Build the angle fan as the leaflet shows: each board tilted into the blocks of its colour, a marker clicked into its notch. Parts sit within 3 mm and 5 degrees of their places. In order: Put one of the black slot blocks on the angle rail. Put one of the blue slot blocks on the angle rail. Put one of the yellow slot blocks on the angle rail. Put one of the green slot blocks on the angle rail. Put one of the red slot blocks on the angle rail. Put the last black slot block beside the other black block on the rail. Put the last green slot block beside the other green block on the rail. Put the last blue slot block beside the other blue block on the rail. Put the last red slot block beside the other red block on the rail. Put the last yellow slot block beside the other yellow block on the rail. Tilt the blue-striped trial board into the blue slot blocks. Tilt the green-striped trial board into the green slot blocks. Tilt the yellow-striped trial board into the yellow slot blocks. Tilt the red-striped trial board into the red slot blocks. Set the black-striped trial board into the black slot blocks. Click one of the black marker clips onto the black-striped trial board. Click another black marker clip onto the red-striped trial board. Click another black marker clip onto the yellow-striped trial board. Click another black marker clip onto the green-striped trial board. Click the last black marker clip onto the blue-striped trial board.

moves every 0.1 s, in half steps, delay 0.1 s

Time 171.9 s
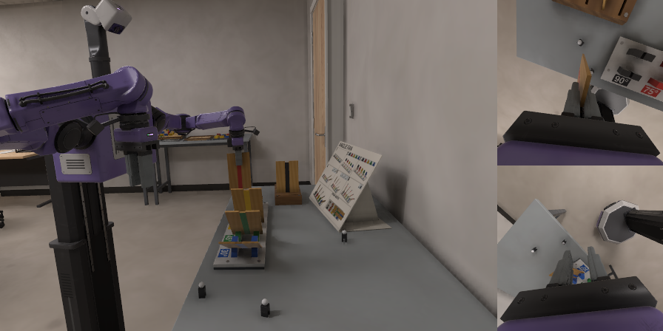C511 R436548443500600500417500556030e359511413 L488574631501598519503518402009e419527673

L522470352506508501500e622332416
L521472343504510502500
L522474342503510501500
L522478342503510501500
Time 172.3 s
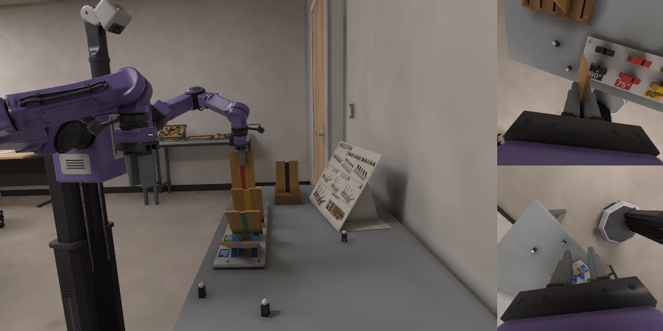C511 R436548443500600500417500556030e359511413 L492568605501597524498524403009e441497661

L524482343501508502500
L522486344501508502500
L520492353500506500500
L517500379500504500500
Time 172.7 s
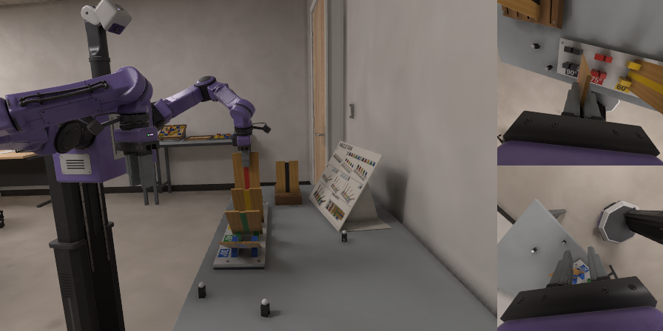C511 R436548443500600500417500556030e359511413 L496566578501597526493526404009e458487638

L513510413
L508528458
L504544492
L502538506
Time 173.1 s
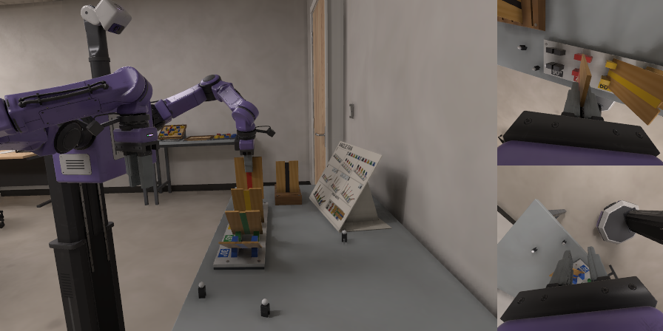C511 R436548443500600500417500556030e359511413 L498568564502596526492526404009e465488623

L502520506
hold
hold
hold
